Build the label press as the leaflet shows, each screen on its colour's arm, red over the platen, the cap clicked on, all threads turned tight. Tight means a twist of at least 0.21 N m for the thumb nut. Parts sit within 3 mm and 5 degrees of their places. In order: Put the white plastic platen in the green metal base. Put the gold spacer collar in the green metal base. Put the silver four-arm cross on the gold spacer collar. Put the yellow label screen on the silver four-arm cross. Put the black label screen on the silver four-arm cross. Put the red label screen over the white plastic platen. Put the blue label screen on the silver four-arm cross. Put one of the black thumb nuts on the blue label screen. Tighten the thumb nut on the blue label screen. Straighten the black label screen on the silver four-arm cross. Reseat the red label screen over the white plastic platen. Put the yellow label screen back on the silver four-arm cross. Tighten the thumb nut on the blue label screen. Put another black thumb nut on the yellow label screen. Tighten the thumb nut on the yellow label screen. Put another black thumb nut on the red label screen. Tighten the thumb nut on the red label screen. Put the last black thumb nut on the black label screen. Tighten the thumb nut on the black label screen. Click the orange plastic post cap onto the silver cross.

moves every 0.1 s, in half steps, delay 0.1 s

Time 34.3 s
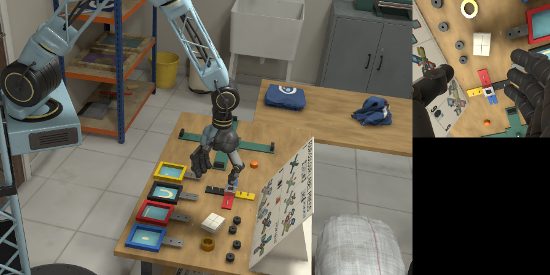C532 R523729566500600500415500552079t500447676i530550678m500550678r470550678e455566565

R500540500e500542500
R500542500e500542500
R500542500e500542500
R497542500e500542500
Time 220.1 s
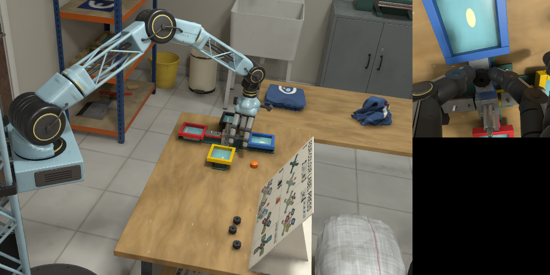C532 R558766699501600500462500407018t500479675i530596676m500520678r470596676e464643657

R491500502501492502500t500499499i500499500m500499498
R488498502500480503500t500493500i500513493m500506499r500513493
R488498502498466501500t500491500i500517491m500507499r500521487
R490500501500454500500t500491500i500517490m500508500r500520487
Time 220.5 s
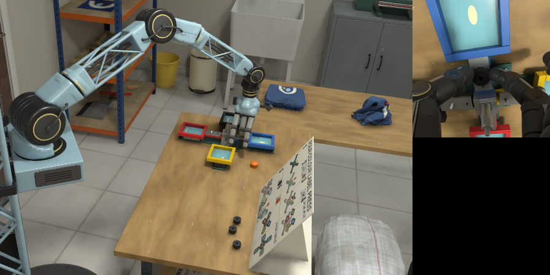C532 R557766699500600500468500405023t500476675i530597675m500522677r470598675e465642656

R493500501500452500500t500494501i500516489m500504501r500514490
R497500500500462500500t500499501i500513490m500501501r500511492
R498500501500478500500t500501501i500510492
Rr500505496
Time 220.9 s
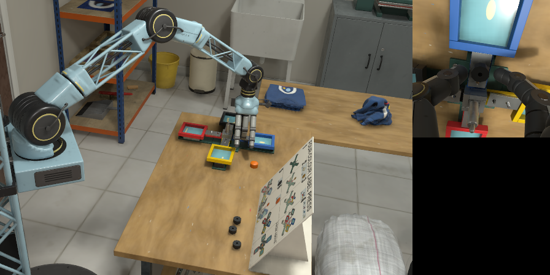C532 R556766699500600500499500400038t500468675i530619662m500529678r470620661e465640654

R500500500500498500500
Rt500501500
hold
Rt500503500m500498500
Rt500506500m500494500
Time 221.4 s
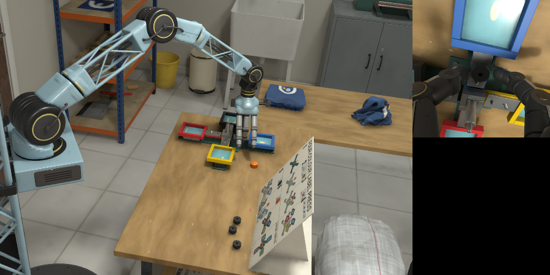C532 R556766699500600500503500400035t500469676i530624657m500528678r470625657e466640654

Rt500509500m500491500
Rt500505500m500496500
Rt500501500m500496500
Rt500504499m500495499
Rt500516494i500495504m500476490r500497503
Rt500527488i500493506m500462480r500493506
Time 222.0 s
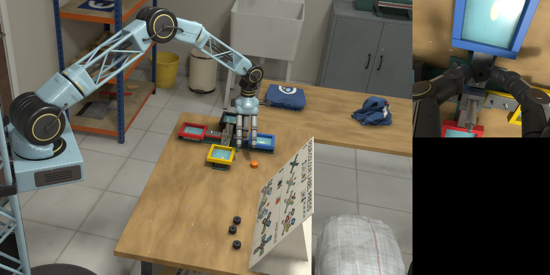C532 R556766699500600500503500400023t500475676i530624657m500522678r470625657e466640654

Rt500531485i500492506m500457475r500491508
R500500500i500492506r500492506
R500502500500508500500i500492506m500457476r500492506
R500500500500530500500i500492505r500493505
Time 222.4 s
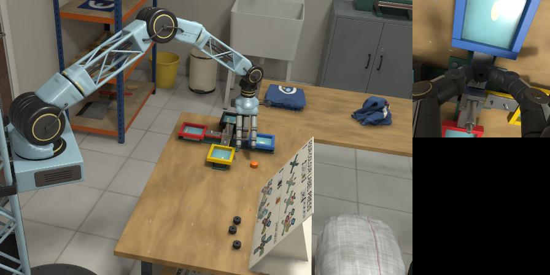C532 R556766699500600500503500400019t500478675i530615664m500520677r470616665e466640654

R500500500501550502500i500492505m500456475
R500500503503558500500i500492505
R501500504502550499500i500492505r500501499
R498502507500530500500i500492505
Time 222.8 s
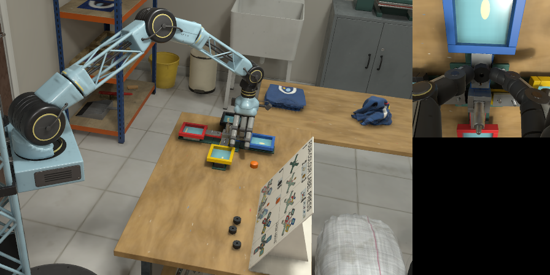C532 R556766698500600500475500403020t500478675i530606670m500521677r470606671e464641656

R494502508i500493503m500455474
hold
R491500508
Rt500518493i500499500m500472488r500503498
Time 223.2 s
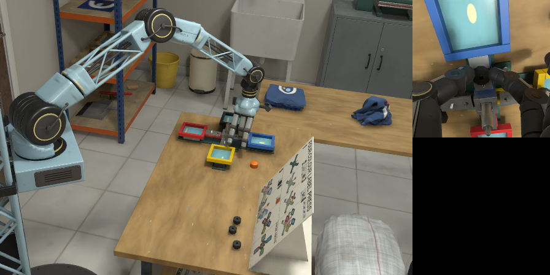C532 R557766698500600499463499407018t500478675i530597675m500520677r470603673e464642657

Rt500503499i500501500m500495499r500501499
Rt500499500i500502500m500500501r500501500
Rm500500499
R494502505t500500499m500499499
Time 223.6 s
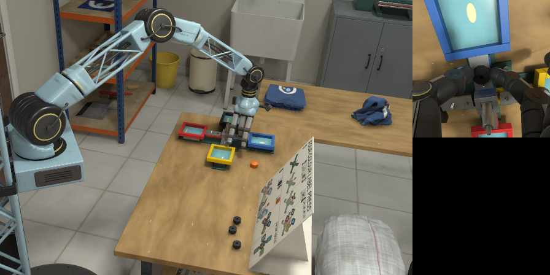C532 R557766699500600499463500407022t500477675i530598675m500522678r470600675e464642657

R498498501t500500499m500499499
R502490499t500496500i500503498m500502499r500502499
R500474497t500491500i500513492m500507499r500511492
R499454493t500487501i500516490m500511499r500516489
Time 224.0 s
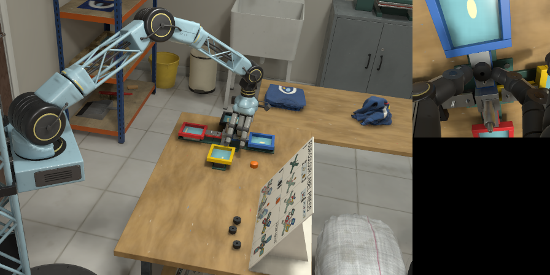C532 R556766699500600500462500407027t500475675i530599675m500525678r470604673e463641658

R498436476t500488501i500516489m500511500r500512491
R497432450t500493501i500514490r500509493
R495446413500502500500i500511492r500505496e489432449
R491466387m500501501r500505496
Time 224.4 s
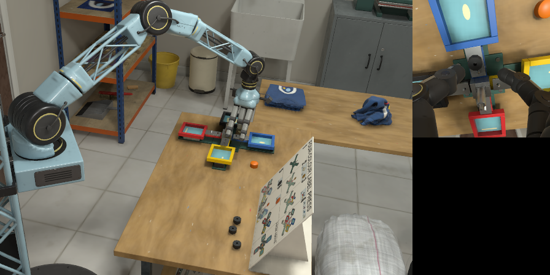C532 R555754694500600500462500407050t500463676i530617663m500536677r470615665e461633654

R488484374t500499500i500502498
R488496374i500502498r500505496
R489502373500502500500r500505496
R489504373r500505495
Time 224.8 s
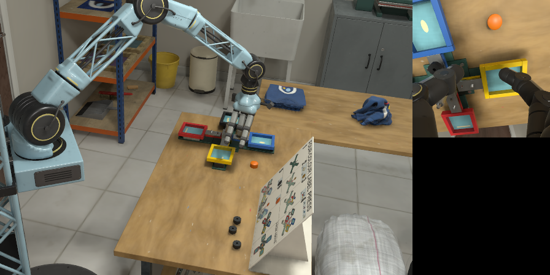C532 R553750669500600500462501408052t500462676i530622659m500537678r470619662e459620641

R489506373500502500500r500504496
R488508374i500503497r500505496
R489510373501502502500
R489508373r500504496
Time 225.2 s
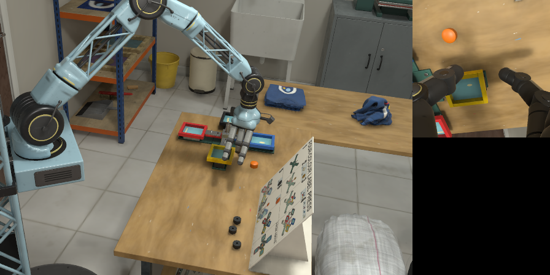C532 R551751643501600501461501408052t500462676i530622659m500537678r470621660e459612629

R489508373500502500500r500501499
R489510376
R488512374500502500500i500504496
R489512373
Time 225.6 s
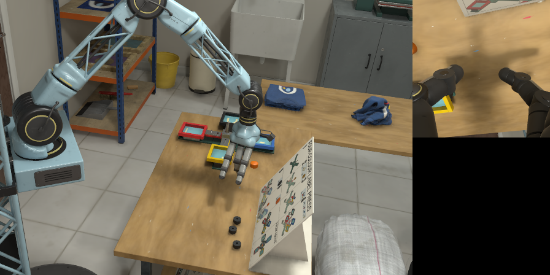C532 R549753617501600502460502409052t500462676i530622659m500537678r470625657e461608617

R488510374500504500500
R488512374
R489514376500502500500
R488516374e515502427
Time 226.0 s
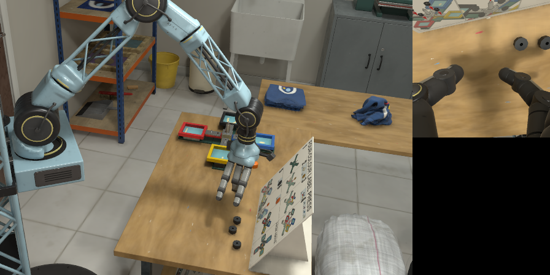C532 R547756590501600503458503409052t500462676i530622659m500537678r470625657e464607604

R489516376
R491516377500502500500
R490520386
R490522398
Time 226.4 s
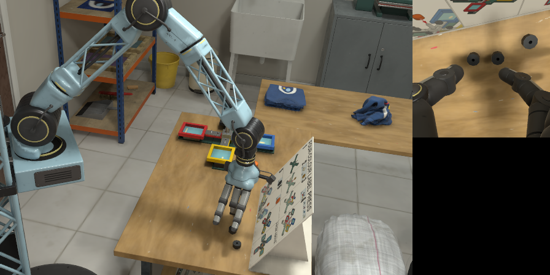C532 R545759564501600503457503410052t500462676i530622659m500537678r470625657e467608589

R492524416
R494528437
R496530459
R499524477
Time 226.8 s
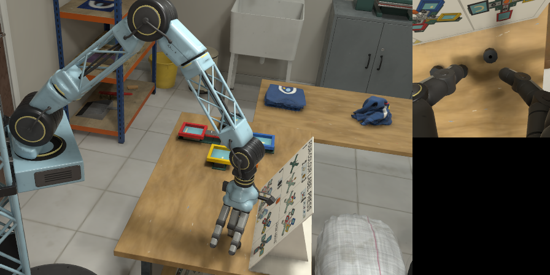C532 R543765546501600503457504410052t500462676i530622659m500537678r470625657e471611578

R498512491
hold
hold
R500500500
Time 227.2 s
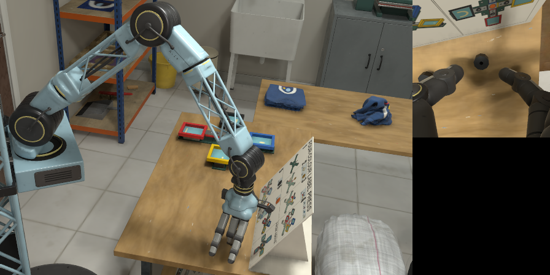C532 R543768543501600503457503410052t500462676i530622659m500537678r470625657e472613576

hold
hold
R501500502
hold
hold
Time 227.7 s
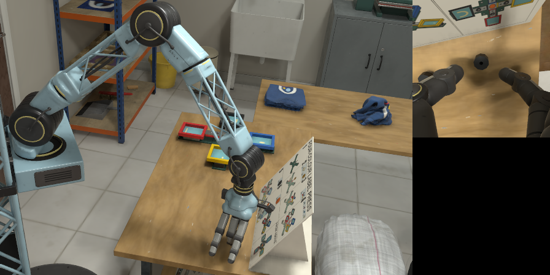C532 R543768543501600503457503410052t500462676i530622659m500537678r470625657e472613576

hold
R501512502t500503500i500502498m500497500
R501526502t500507500m500493500
R501536502t500510500m500490500
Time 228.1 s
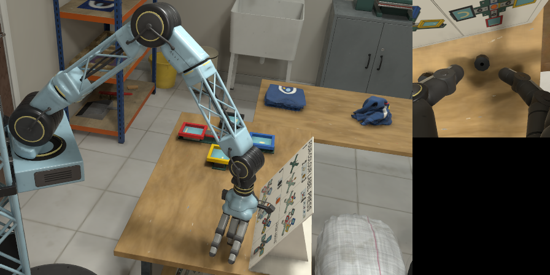C532 R543770543501600503457503410050t500463676i530622660m500536678r470625657e473614576

R502534499t500511500i500503497m500489500
R500528500t500504500m500497500
R500520500t500509498i500502498m500487496r500497502
Rt500502500i500504496m500498500r500500499
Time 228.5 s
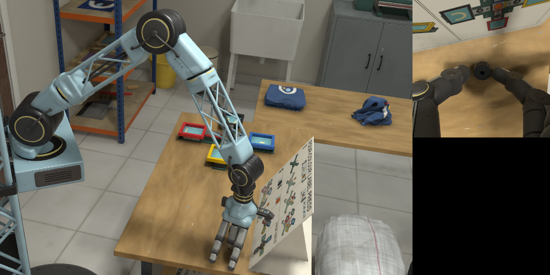C532 R543776543501600503457503410031t500472676i530621661m500526678r470625657e476618575

Rt500504500m500496500r500501499
R500500500t500510497i500503497m500486496r500499501
Rt500521491i500499500m500469485r500496504
Rt500526488i500496503m500462479r500493506
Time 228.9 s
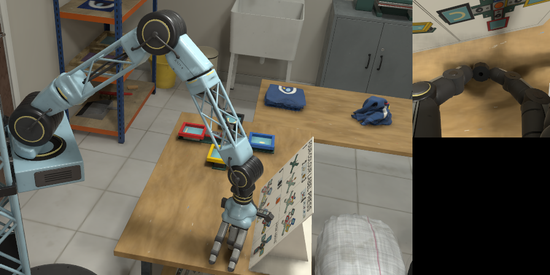C532 R543777543501600503457503410022t500476675i530619662m500521678r470623658e477619575

Rt500521491i500494504m500467484r500492506
Rt500521492i500496503m500468485r500492506
Rt500520492i500498502m500469486r500492506
R500496500t500519493m500470487r500492505
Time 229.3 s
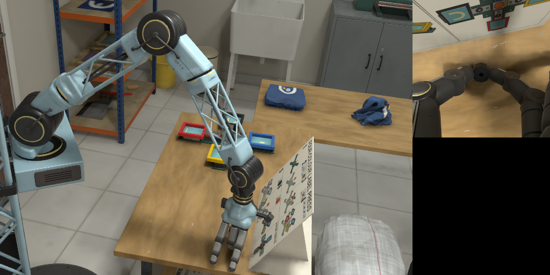C532 R543777543501600503457503410020t500477675i530608670m500520677r470614665e477619575

R500480503i500500499r500492505
R499460508i500499500r500492505
R497444531500496500500t500518493i500496502m500471487r500492505
R497438558500492500500t500517494i500493504m500472488r500492504
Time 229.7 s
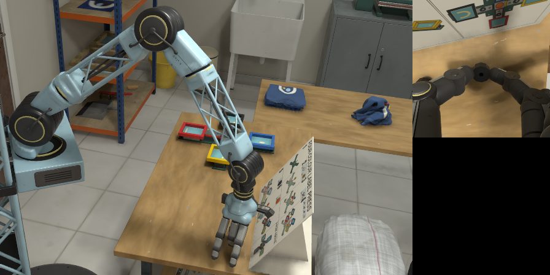C532 R543772544502600503457503410020t500477675i530608670m500521677r470605671e475616576

R497446589500484500500i500492504m500473488r500493504
R496458610500478500500t500516494i500494503r500494503
R495470622501474502500i500495502m500474489
R494478623501470502500i500495502
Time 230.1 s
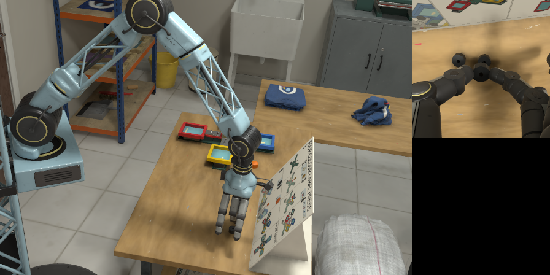C532 R542761564502600503469504405020t500477675i530600674m500521677r470596676e468608586

R494482623500468500500t500515494m500475489e476482543
R494484626500468500500
R494486626501466502500
R495488624501464502500
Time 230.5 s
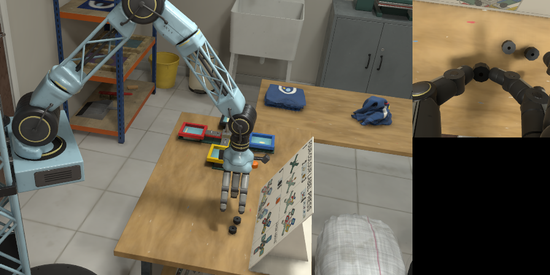C532 R541757590501600503491503400020t500477675i530596676m500521677r470595676e462604596

R495488622500464500500
R494488623500464500500
R494488626501464502500
R495490624501464502500
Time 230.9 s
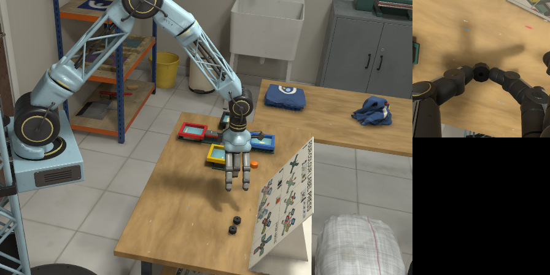C532 R539755616499600503518503402020t500477675i530595676m500521677r470595676e459603606

R494490623502464499500
R494490623502464499500
R494492626501466502500
R495494624501468502500e504518541
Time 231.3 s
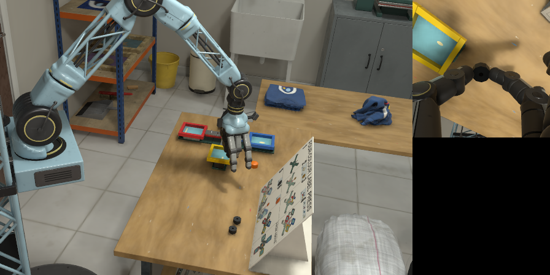C532 R538753642499600503543503410020t500477675i530595676m500521677r470595676e457605616

R494496626500470500500e504520541
R495496622502472499500
R494504617502476499500
R495512606502480499500
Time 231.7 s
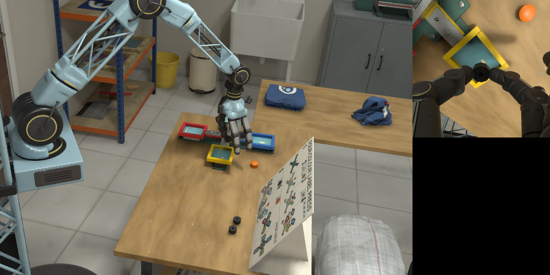C532 R537752668498600503561504421020t500477675i530595676m500521677r470595676e458609625

R494524586500486500500
R497532565501490502500
R498536535
R500534513
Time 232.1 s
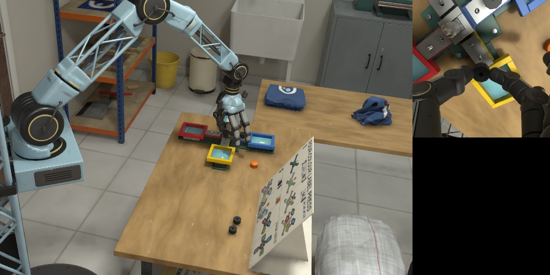C532 R536757685497600502569504427020t500477675i530595676m500521677r470595676e460616635

R500520500
R500508500
hold
R499498498500500497500
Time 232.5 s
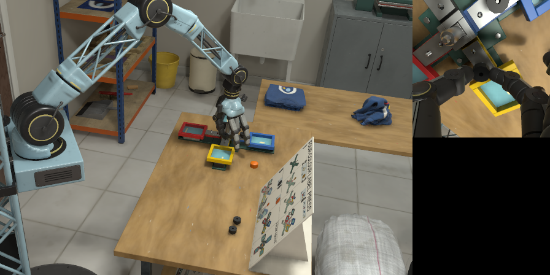C532 R536761685497600503569504427020t500477675i530595676m500521677r470595676e462619636

hold
R500498500500500500500
R500500500
hold
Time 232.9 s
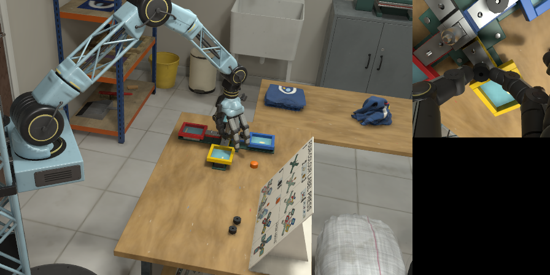C532 R536761685497600503569504427020t500477675i530595676m500521677r470595676e461619636

hold
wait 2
R499498498
hold
hold
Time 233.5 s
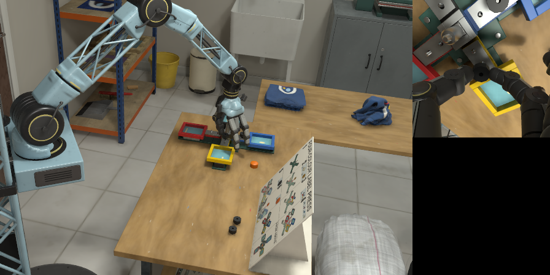C532 R536761685497600503569504427020t500477675i530595676m500521677r470595676e462619636

hold
R502506499
R500510497
R500512497
R500512500
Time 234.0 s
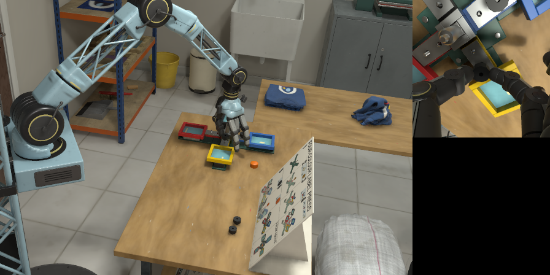C532 R536762685497600503569504427020t500477675i530595676m500521677r470595676e462619636

R500510500500496500500
R500508500500486500500
R500506500500452500500t500515495m500474488
R500504500500418500500
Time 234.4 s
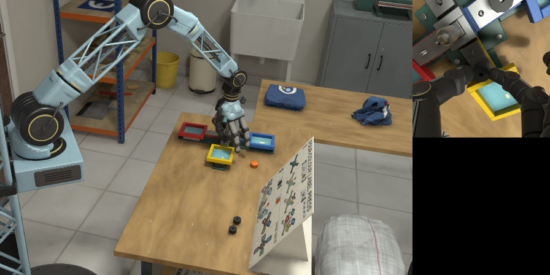C532 R536764685497600502574504433020t500477675i530595676m500521677r470595676e463620636

R500502500500398500500
R500502500500398500500
R500500500500430500500
hold
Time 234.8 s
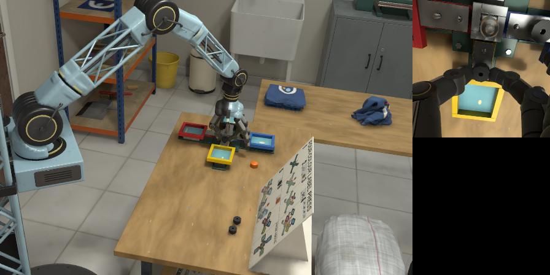C532 R536765685497600500600503496020t500477675i530595676m500520677r470595676e468622631

R500500500501496502500
hold
hold
hold
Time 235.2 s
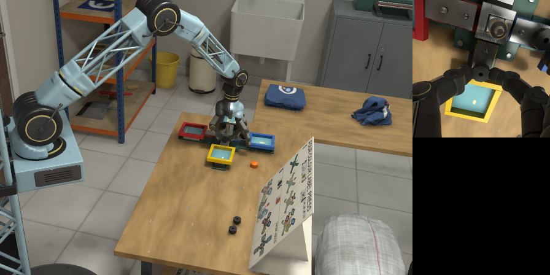C532 R536765685496600500600504502020t500476675i530595676m500520677r470595676e469622629

Re493500511
Re484498524
Re477496535
Re475498539
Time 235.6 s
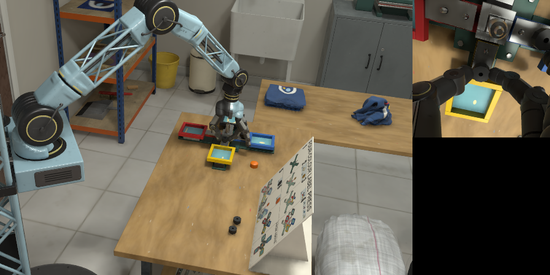C532 R536765685496600501600504502020t500476675i530595676m500520677r470595676e467622631

R499498498497498500500e475500539
Re475500539
R498500501500500500500e474502540
Re474504540
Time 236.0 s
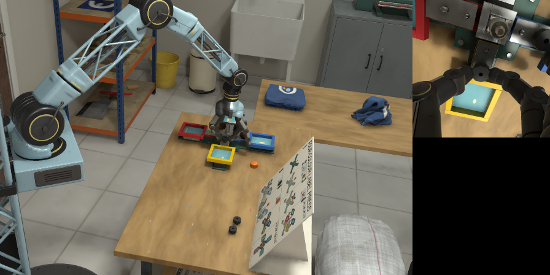C532 R536765685496600500600504502021t500476675i530595676m500520677r470595676e462622639

R500500500e473506539
Re474506538
Re475508539
Re474508540
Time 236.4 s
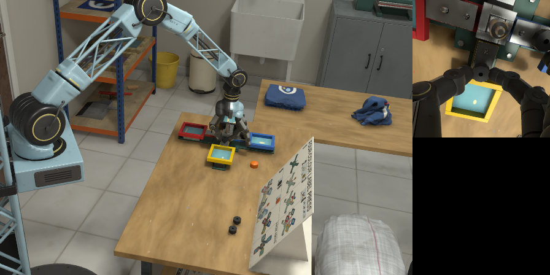C532 R536765685496600500600504502020t500476675i530595676m500520677r470595676e457623647

Re474510540
R500500500499500498500e474514540
Re473514539
Re474518540
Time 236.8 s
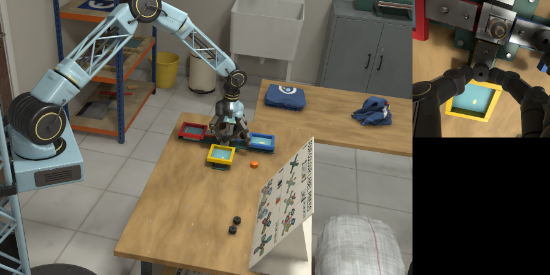C532 R536765685496600500600504502020t500476675i530595676m500520677r470595676e452625655

Re474518540
R500502500
R500508500
R500508497
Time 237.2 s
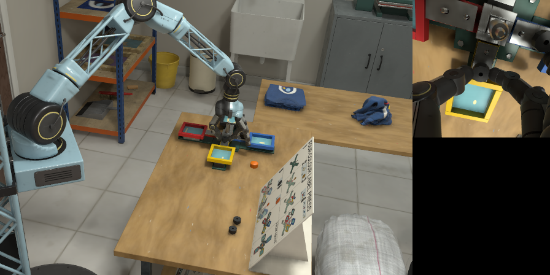C532 R536765685497600500600503502020t500476675i530595676m500520677r470595676e447628663

R499506498
R500504500500530500500
R500502500500570500500
R500502500500594500500
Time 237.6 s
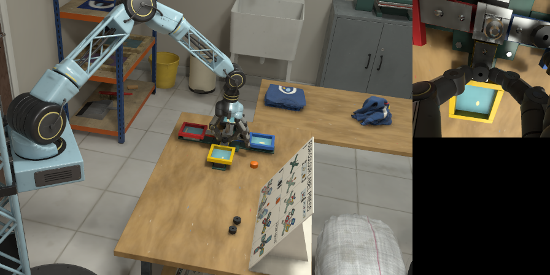C532 R536766685496600500599504488020t500476675i530595676m500520677r470595676e447629663

R500500500500600500500
R500498500500600500500
R498500501502598499500e475518532
R498500501502598499500
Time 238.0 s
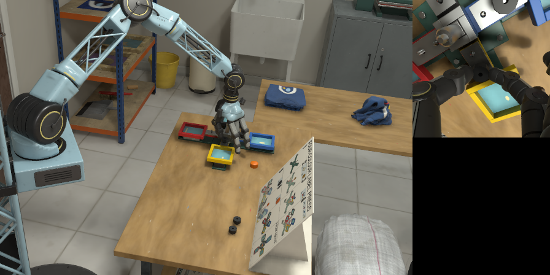C532 R536766685497600503567504426021t500476675i530595676m500520677r470595676e443632668

R498500501500598500500
R500500503500596500500
R501498502499592498500e473524533
R501498502499590498500
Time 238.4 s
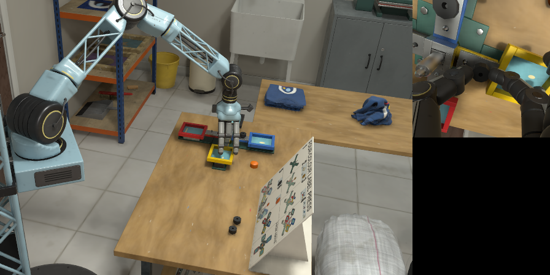C532 R536766685500600504503504400021t500476675i530595676m500520677r470595676e438636675

R500500503500590500500
R498500501502590499500t500515495m500475490e478528529
R500498503502590499500
R500498500500588500500e476538533
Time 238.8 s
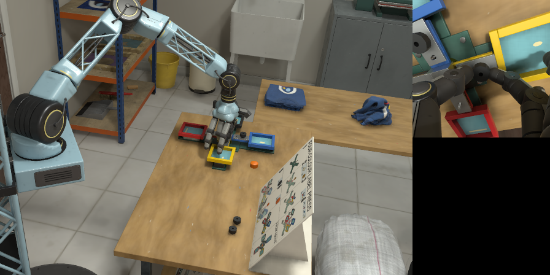C532 R536766685502600503441504419021t500476675i530595676m500520677r470595676e433641681

R501500502500586500500t500514495m500476490e474544535
R501500502499582498500t500513495m500477490
R500498500500558500500m500478491e486526517
R500500500500528500500m500479491
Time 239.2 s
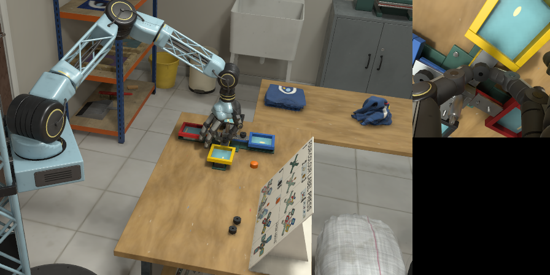C532 R536766685504600501406504467021t500476676i530595676m500520677r470595676e428649688

R500500500500512500500t500512496
R500498500500508500500
R500500500500508500500
R500500500500508500500
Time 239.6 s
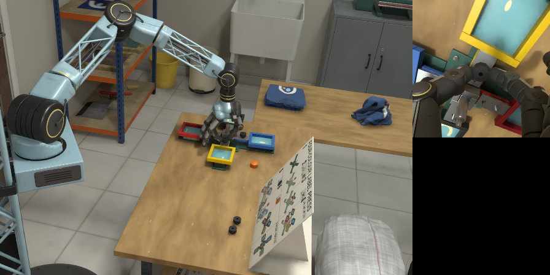C532 R536766685503600501403503477021t500476676i530595676m500520677r470595676e427651689

R500498500500508500500
R500500500500508500500
R500500500500508500500
R500498500500508500500
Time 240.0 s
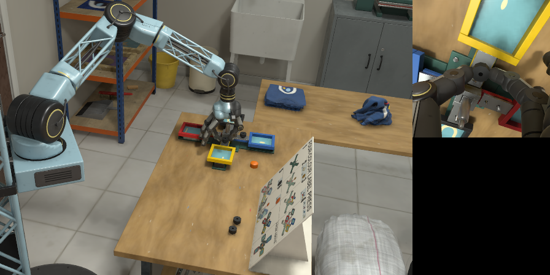C532 R536766685503600500401503483021t500476676i530595676m500520677r470595676e427652689

R500498500502508499500
R500500500502508499500
R500498500500508500500
R500498500500508500500m500480492
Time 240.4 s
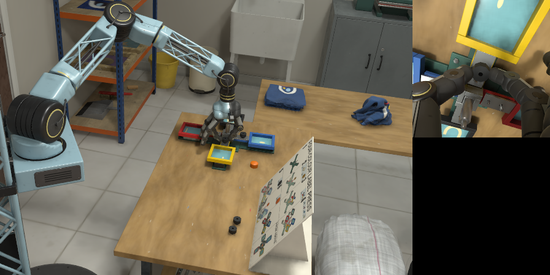C532 R536766685504600501401504489021t500476676i530595676m500520677r470595676e427652689

R500500500500508500500
R500498500500510500500
R500500500500510500500
R500500500500508500500e495510507
